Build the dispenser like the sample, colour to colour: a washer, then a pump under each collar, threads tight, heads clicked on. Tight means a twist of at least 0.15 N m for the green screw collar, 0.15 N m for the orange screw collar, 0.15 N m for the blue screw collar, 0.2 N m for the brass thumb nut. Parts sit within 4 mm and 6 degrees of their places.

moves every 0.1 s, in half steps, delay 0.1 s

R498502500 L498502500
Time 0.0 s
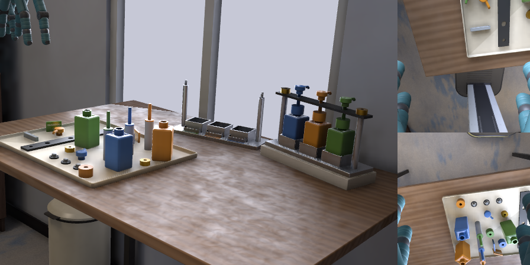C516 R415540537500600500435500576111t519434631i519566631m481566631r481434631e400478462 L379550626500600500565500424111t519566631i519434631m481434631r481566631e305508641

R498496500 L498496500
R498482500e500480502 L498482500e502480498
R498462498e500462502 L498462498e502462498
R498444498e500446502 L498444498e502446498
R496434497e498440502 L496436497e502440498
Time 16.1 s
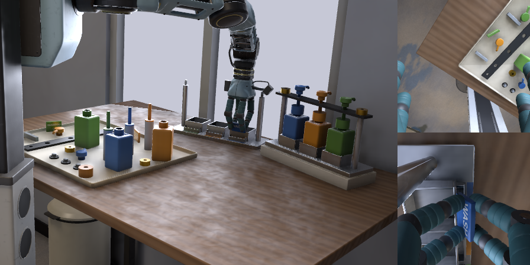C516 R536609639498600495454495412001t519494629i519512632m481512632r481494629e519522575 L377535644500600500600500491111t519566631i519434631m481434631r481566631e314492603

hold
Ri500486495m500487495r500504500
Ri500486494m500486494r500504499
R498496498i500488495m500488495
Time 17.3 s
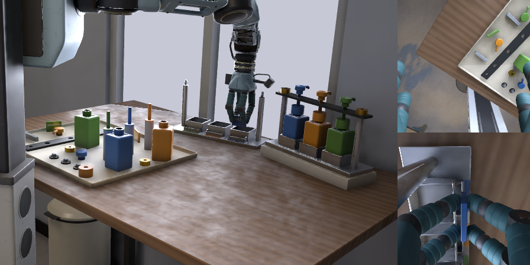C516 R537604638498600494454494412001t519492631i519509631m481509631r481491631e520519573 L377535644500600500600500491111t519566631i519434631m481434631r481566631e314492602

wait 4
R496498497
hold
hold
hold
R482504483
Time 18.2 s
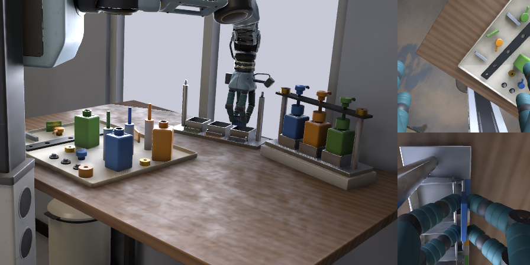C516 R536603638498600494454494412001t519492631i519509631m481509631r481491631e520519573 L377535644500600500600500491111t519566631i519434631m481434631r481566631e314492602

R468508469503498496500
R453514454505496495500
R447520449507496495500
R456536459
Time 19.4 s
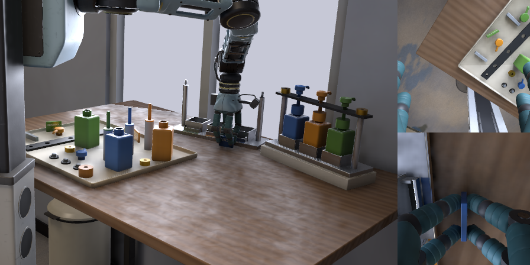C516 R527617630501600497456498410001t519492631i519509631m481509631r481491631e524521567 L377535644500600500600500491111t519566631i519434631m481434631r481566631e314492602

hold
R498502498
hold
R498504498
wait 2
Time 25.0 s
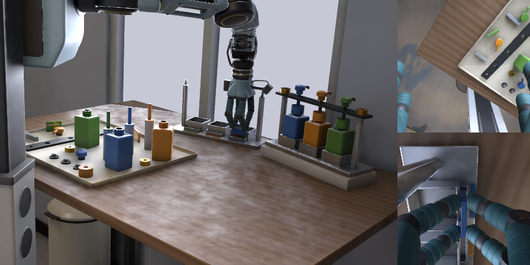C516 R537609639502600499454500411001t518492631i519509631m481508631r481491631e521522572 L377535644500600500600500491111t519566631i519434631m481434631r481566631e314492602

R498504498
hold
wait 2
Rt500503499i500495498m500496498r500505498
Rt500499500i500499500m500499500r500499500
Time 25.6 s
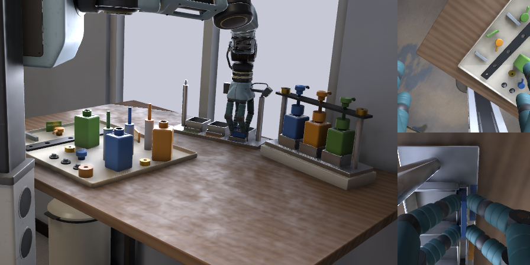C516 R537610639502600499454500411001t518492631i519509631m481509631r481491631e521522572 L377535644500600500600500491111t519566631i519434631m481434631r481566631e314492602

Rt500498500i500502500m500502500r500498500
Rt500496500i500504500m500504500r500496500
Rt500496500i500505500m500504500r500496500
Rm500504500
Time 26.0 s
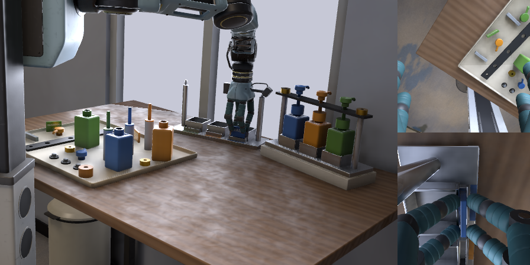C516 R537610639502600499454500411007t518488631i519512631m481512631r481488631e521522572 L377535644500600500600500491111t519566631i519434631m481434631r481566631e314492602

hold
Rt500499500
R490488496500492500500
R478468497500480500500
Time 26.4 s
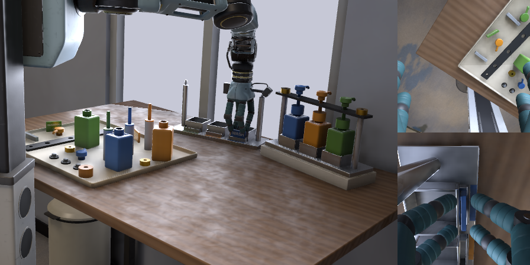C516 R536610639502600499456500410013t518485631i519515631m481515631r481485631e521522572 L377535644500600500600500491111t519566631i519434631m481434631r481566631e314492602

R447456492500450500500
R405454487498410502500
R369462483498376502500
R349472480497356504500
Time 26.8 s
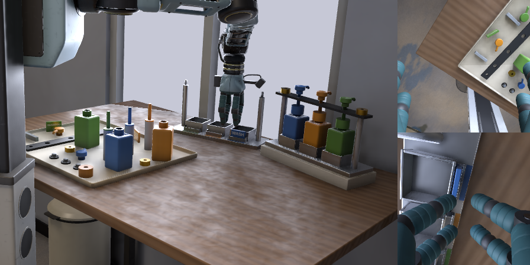C516 R525603638502600499492499400013t518485631i519515631m481515631r481485631e523518568 L377535644500600500600500491111t519566631i519434631m481434631r481566631e314492602

R341480479499348504500e500482502 Le504498501
R339486479499346504500e492484515
R337490478499344504500e486486526
R338494476498344502500e478488537
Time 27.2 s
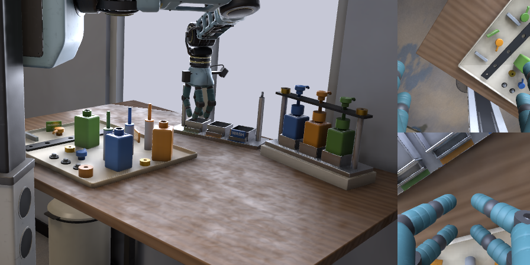C516 R500600635501600500568499427013t518485631i519515631m481515631r481485631e523515569 L377535644500600500600500491111t519566631i519434631m481434631r481566631e314492602

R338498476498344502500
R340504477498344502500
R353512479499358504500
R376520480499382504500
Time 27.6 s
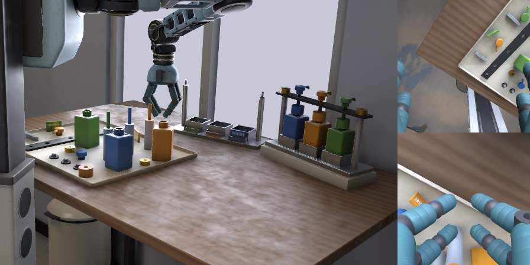C516 R476600632501600500600499502013t518485631i519515631m481515631r481485631e518515577 L377535644500600500600500491111t519566631i519434631m481434631r481566631e314492602

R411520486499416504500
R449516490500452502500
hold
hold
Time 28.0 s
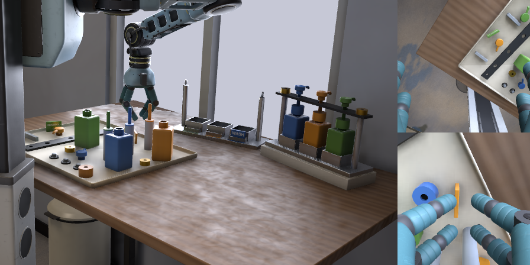C516 R464603630500600500592500538013t518485631i519515631m481515631r481485631e514516581 L377535644500600500600500491111t519566631i519434631m481434631r481566631e314492602

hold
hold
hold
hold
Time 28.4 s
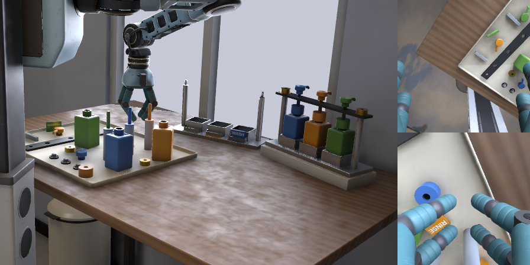C516 R464603630500600500592500539013t518485631i519515631m481515631r481485631e514516581 L377535644500600500600500491111t519566631i519434631m481434631r481566631e314492602

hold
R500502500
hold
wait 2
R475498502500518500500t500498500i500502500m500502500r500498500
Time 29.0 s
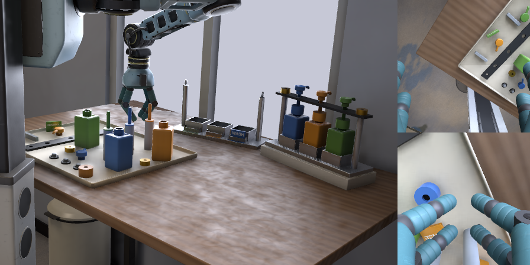C516 R464603630500600500592500539013t518485631i519515631m481515631r481485631e514516582 L377535644500600500600500491111t519566631i519434631m481434631r481566631e314492602

R444496509500538500500e466494535
R402492517500568500500
R371490524500588500500
R350490527500602500500
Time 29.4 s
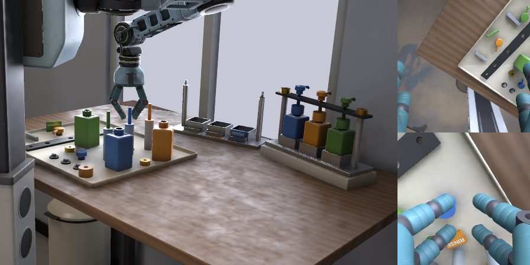C516 R453602633500600500599500511017t518484631i519517631m481516631r481484631e506516589 L377535644500600500600500491111t519566631i519434631m481434631r481566631e314492602

R342490528502610500500
R340492527502612500500
R340494527502614500500
R342498528502612500500
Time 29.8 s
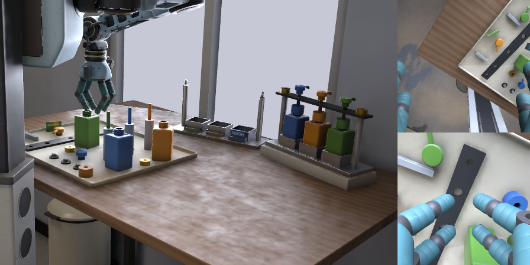C516 R428601637500600500588499453017t518483631i519517631m481517631r481483631e488518599 L377535644500600500600500491111t519566631i519434631m481434631r481566631e314492602

R346504526502608500500e359518532
R371512520502590500500
R401518515502568502500
R442516509502542502500
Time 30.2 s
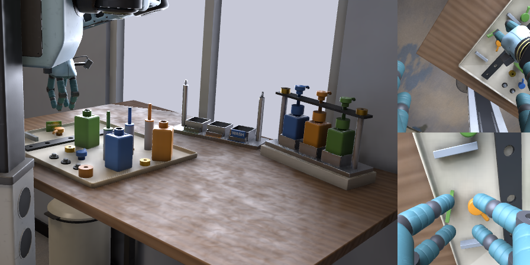C516 R406602641501600499553499415017t518483631i519517631m481517631r481483631e467522603 L377535644500600500600500491111t519566631i519434631m481434631r481566631e314492602

hold
R494504501
hold
hold
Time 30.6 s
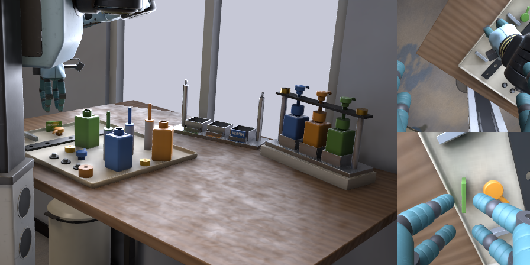C516 R402603642500600500544500410017t518483631i519517631m481517631r481483631e463523603 L377535644500600500600500491111t519566631i519434631m481434631r481566631e314492602

hold
hold
hold
R504502499
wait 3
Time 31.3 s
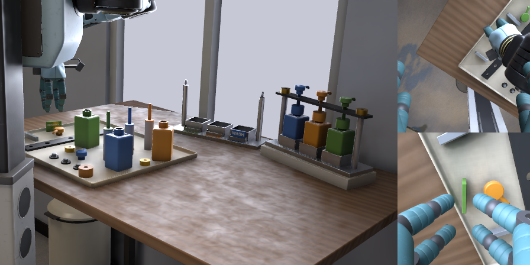C516 R402603642500600500544500410017t518483631i519517631m481517631r481483631e464523603 L377535644500600500600500491111t519566631i519434631m481434631r481566631e314492602

R502500498
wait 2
R502520498500502500500
R502538498500504500500
R503552496
R503554496
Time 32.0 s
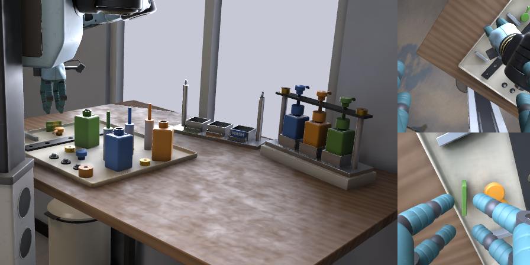C516 R402606642500600500543500410017t518483631i519517631m481517631r481483631e463526603 L377535644500600500600500491111t519566631i519434631m481434631r481566631e314492602

R503546496
R503538496
R502524498
hold
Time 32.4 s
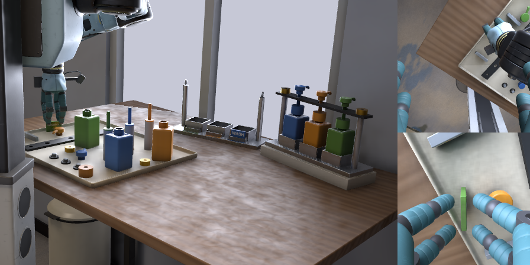C516 R403613642500600499543500410017t518483631i519517631m481517631r481483631e461529602 L377535644500600500600500491111t519566631i519434631m481434631r481566631e314492602

hold
hold
hold
Rt500505500i500494500m500495500r500505500
hold
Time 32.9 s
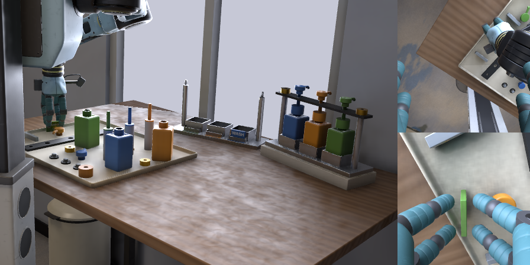C516 R403614642500600500543500410015t518484631i519516631m481516631r481484631e461529602 L377535644500600500600500491111t519566631i519434631m481434631r481566631e314492602

Rt500505500i500494500m500495500r500505500
Rt500505500i500494500m500495500r500505500
Rt500505500i500494500m500495500r500505500
Rt500505500i500494500m500495500r500505500
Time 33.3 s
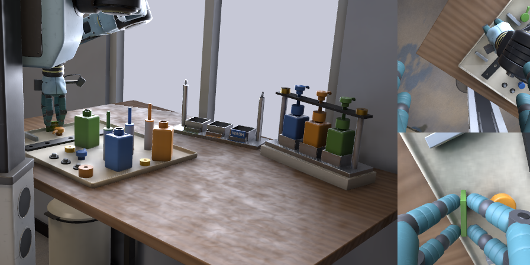C516 R403614642500600500543500410003t518490631i519510632m481510631r481490631e461529602 L377535644500600500600500491111t519566631i519434631m481434631r481566631e314492602

Rt500502499i500496498m500498499r500502499
Rt500505497i500491495m500493496r500507496
Rt500507497i500488494m500489495r500510495
Rt500507497m500490496
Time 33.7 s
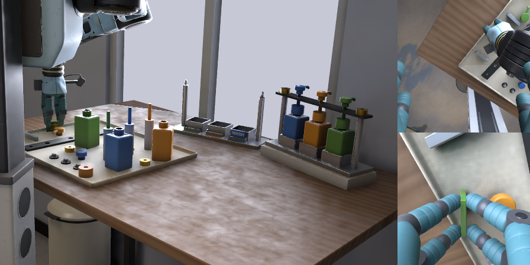C516 R403614642500600500543500410001t518491631i519509631m481509631r481491631e461529602 L377535644500600500600500491111t519566631i519434631m481434631r481566631e314492602

R505488493500502500500i500489495
R512466486
R536446477500510500500
R573434471500518500500
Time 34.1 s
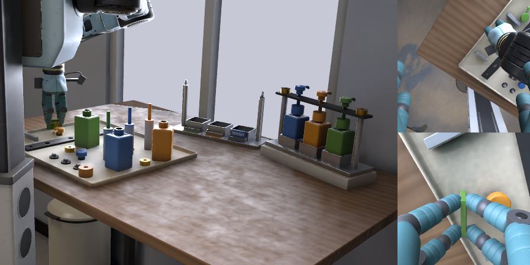C516 R404610641500600500542500409001t518491631i519509631m481509631r481491631e464527603 L377535644500600500600500491111t519566631i519434631m481434631r481566631e314492602

R609436475500528500500
R637444481500534500500
R651456489500538500500
R658468499498540500500
